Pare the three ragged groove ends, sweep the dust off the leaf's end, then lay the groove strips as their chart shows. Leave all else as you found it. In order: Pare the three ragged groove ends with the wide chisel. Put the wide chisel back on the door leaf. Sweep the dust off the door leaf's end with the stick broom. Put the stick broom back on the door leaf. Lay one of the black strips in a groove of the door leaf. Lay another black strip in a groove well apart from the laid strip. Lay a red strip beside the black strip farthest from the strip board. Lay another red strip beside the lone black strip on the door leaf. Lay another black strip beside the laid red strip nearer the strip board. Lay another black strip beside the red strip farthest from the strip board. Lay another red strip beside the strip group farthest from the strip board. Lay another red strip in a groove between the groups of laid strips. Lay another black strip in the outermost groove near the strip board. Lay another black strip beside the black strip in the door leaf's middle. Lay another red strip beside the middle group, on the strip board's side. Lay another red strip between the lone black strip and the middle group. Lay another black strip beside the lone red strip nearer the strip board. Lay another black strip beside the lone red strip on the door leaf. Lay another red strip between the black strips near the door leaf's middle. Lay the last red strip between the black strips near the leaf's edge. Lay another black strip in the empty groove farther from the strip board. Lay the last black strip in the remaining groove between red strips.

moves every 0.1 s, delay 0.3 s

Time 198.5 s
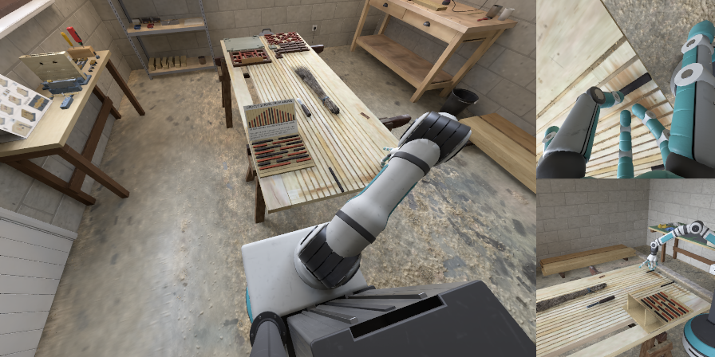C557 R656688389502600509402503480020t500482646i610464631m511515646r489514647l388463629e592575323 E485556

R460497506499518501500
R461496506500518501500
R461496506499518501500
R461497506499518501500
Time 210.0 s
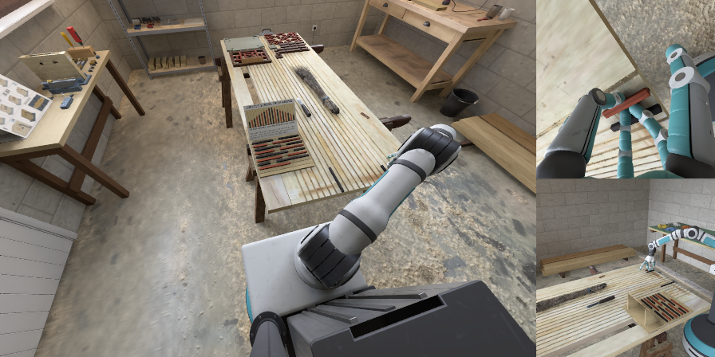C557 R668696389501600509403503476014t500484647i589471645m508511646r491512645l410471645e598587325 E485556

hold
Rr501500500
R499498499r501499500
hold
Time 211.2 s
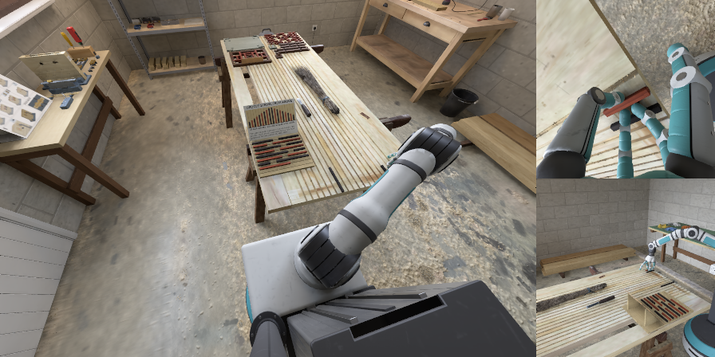C557 R668696389501600509403503476017t500483646i591471645m511514646r490512645l409471644e598587325 E485556

R493483499500502500500i515495489l488496491
R484482500500505500500i511496491r500501501l489496491
R469486501500509500500i508498493l491497493
R455491502500513501500
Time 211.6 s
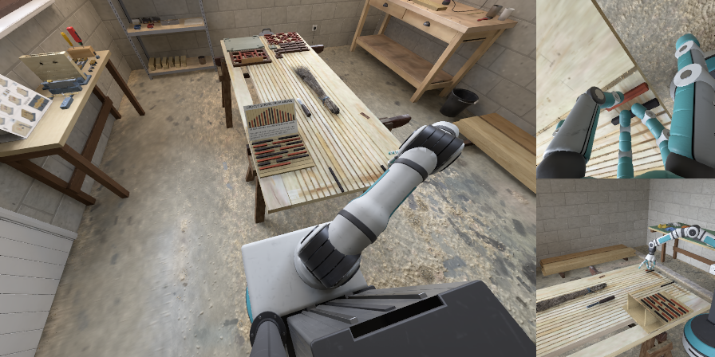C557 R668692389501600509403503476019t500482646i602467638m511514646r489513646l398467638e597585324 E485556

R447495502499515501500i503499498l498499498
R445497502499516501500
R444497502499517501500l499500499
R444497502499517501500l497499497
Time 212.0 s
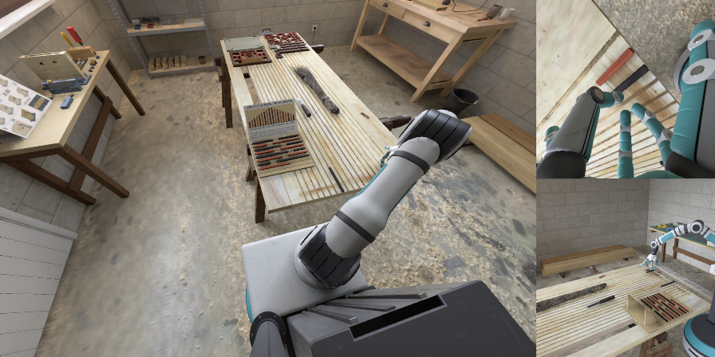C557 R653687390502600509400503492019t500482646i612464630m511514646r489514647l388464630e590573323 E485556

R444497502499517502500
R444497502499517502500
R444496502499516501500
R444496502499516501500
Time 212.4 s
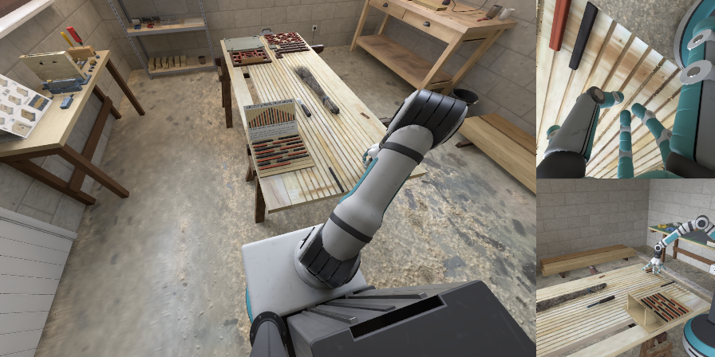C557 R629686391503600507401502517019t500482646i613463629m511514646r489514647l389464631e578562324 E485556

R445497502500517502500
R445497501500517502500
R445497501499517501500
R444497502499517501500
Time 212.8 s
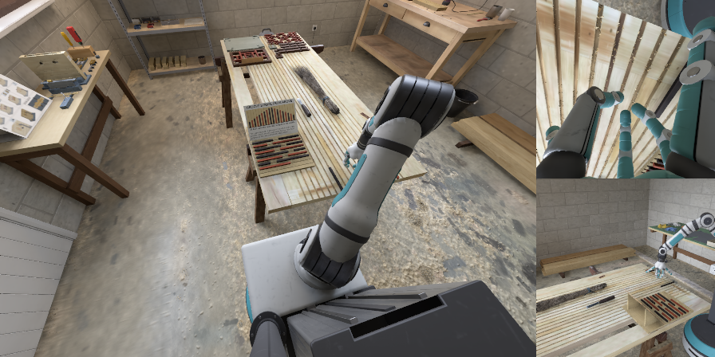C557 R605685393503600505409501541019t500482646i613463629m511514646r489514647l388464630e567555324 E485556

R445497502499516502500
R445497502499516502500
R445497502499517502500
R445497502499517502500
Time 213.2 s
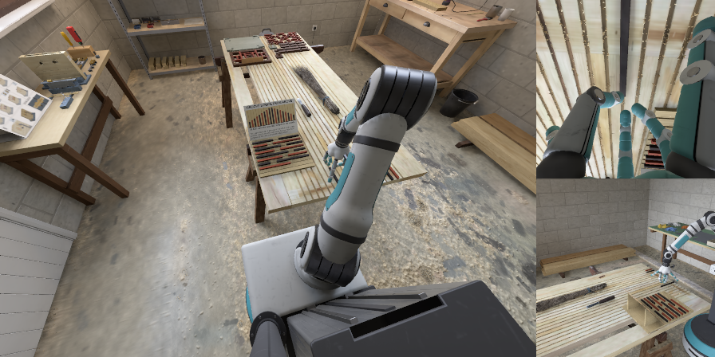C557 R580684394503600503422500563019t500482646i613463629m511514646r489514647l388464630e556550323 E485556

R445497502500517502500
R445497502500517501500
R445498502499516501500
R445499502499515502500
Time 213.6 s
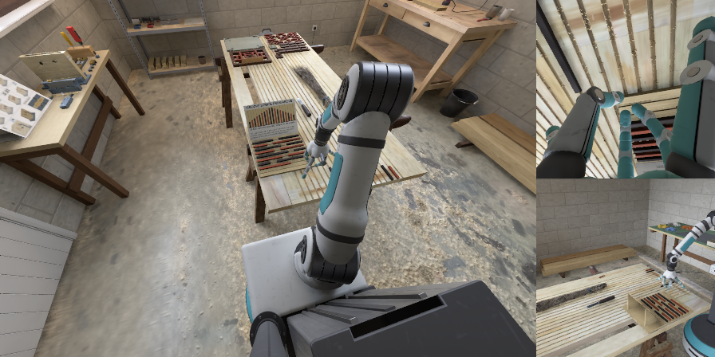C557 R556683396502600502441500581019t500482646i613463629m511514646r489514647l388464630e545548324 E485556

R446502502500513502500
R447504502500511501500
R448505502499509501500
R452506502500507501500
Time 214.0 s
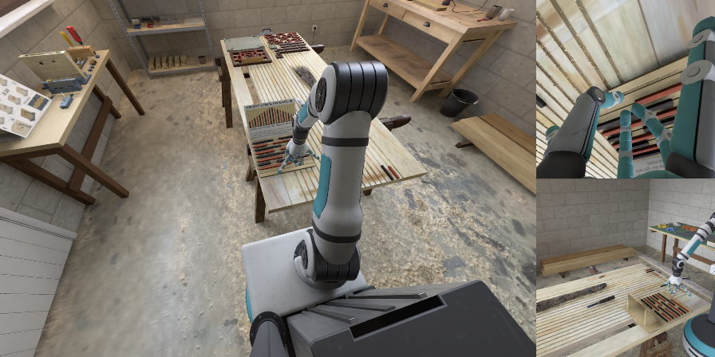C557 R532683397501600500461500592019t500482646i613463629m511514646r489514647l388464630e535548324 E485556

R465505501500505501500
R478503501500503501500
R490501500
hold
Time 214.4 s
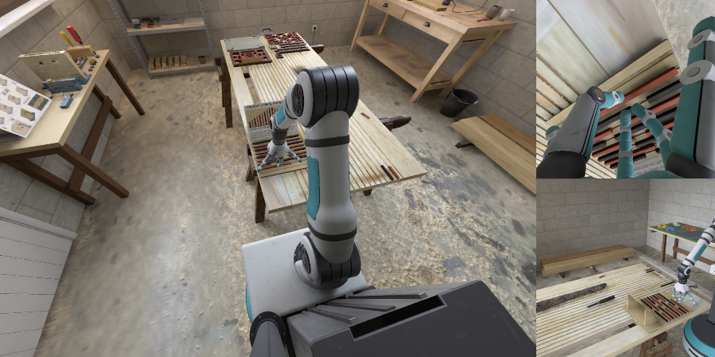C557 R510686398501600500473500596019t500482646i613463629m511514646r489514647l388464630e526551327 E485556

hold
hold
hold
hold
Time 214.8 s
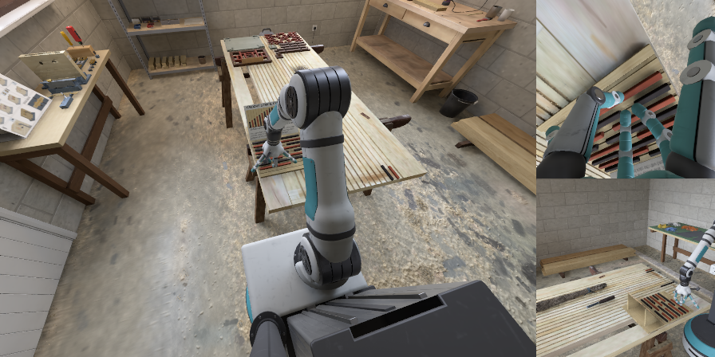C557 R506686398501600500475500597019t500482646i613463629m511514646r489514647l388464630e523552328 E485556

R503499500
hold
hold
hold
R503504499
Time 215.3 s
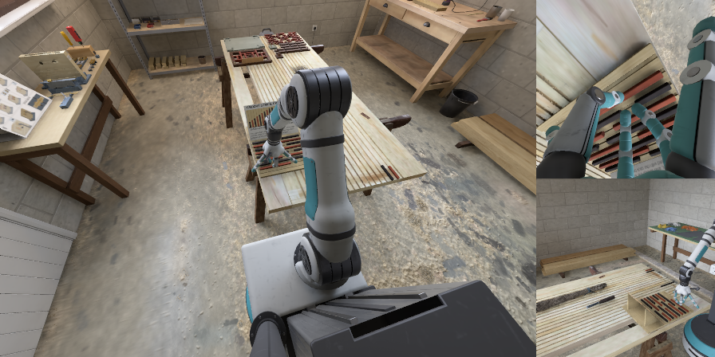C557 R507686399500600500475500597019t500482646i613463629m511514646r489514647l388464630e523552328 E485556

R504509499
R504513499
R503513499
R502510499
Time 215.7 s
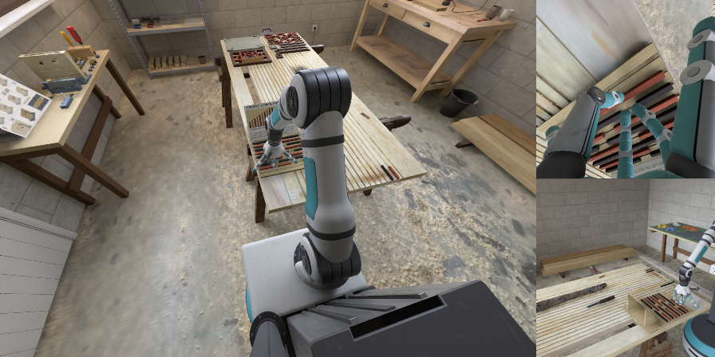C557 R507688399500600500475500597019t500482646i613463629m511514646r489514647l388464630e523552328 E485556

R502506499
Rm500501501
hold
Rt500501500m501503501r501499500l499500499
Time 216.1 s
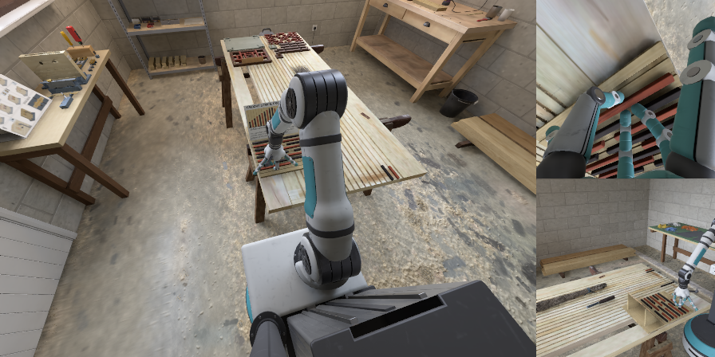C557 R508693398500600500475500597019t500482646i613463629m510513645r489514647l388464630e523555331 E485556

Rt500504500r503496500
R500501499
Rt500505500r503496500
Rt500501499m499501500r501499499
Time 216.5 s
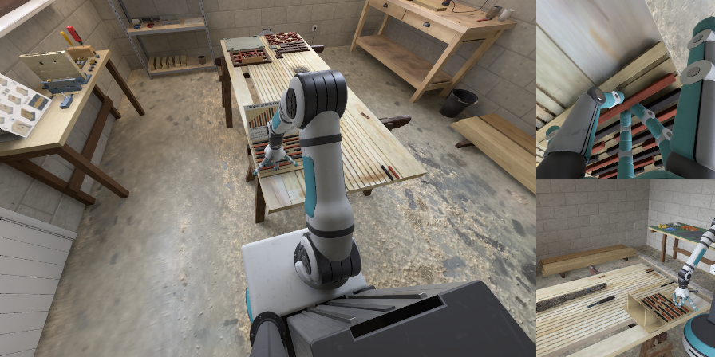C557 R508693399500600500475500597018t500483646i613463629m511512645r490514646l389464631e523555331 E485556

Rt500505497i498501502m497498499r503496497l500500499
Rt500508495i495502505m495495497r505493495l503501503
Rt500509495i494502505l506502505
R501501499i494502505l506502505
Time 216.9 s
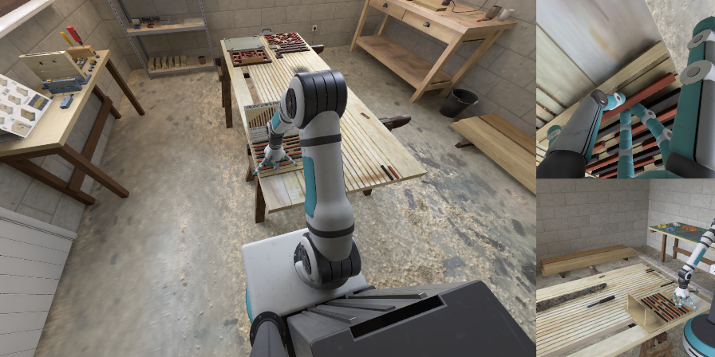C557 R508693399500600500475500597015t500485647i613463629m511513645r492512647l389464631e523555331 E485556

Ri494502505m498496498r504493496l505502504
Ri494502505l505501503
Ri494502505m499496498
Ri496501503l503501502
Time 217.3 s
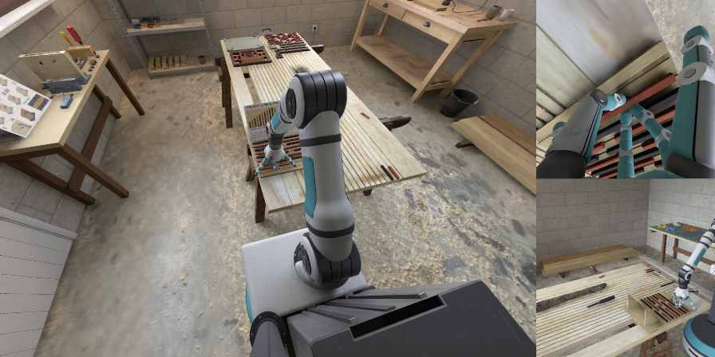C557 R508693399500600500475500597011t500487646i606466635m508511644r493511646l396466637e523555331 E485556

Rl505502503
R500499499
R500496499
R501491499m499495498r503493496l504501502
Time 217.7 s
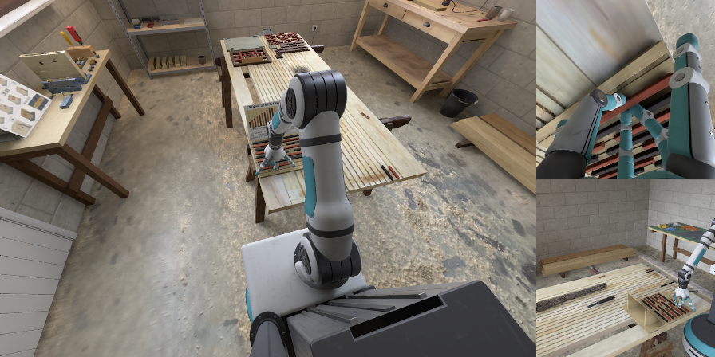C557 R508693399500600500475500597011t500487646i600467640m508511644r493511646l401468640e523555331 E485556

R503485499
R512482497500496500500
R522482495500492500500m499495498r502492496l503501501
R536487492501488500500
